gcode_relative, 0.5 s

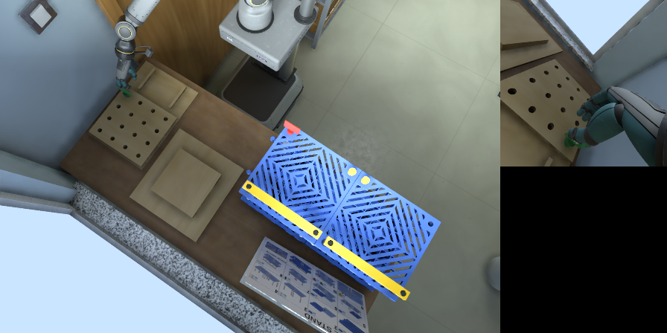R 558 -226 159, -1 1 -100, 100 2 -1, 23, tips 13 21 105, 17 57 106, 3 57 106. Base. Camera 777 476 1264, -18 -13 -98, -57 82 -1

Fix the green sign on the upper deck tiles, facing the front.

G91 G1 X19.5 Y-45.9 Z-46.8 A-0.1 B0.1 C0.4 S23.5
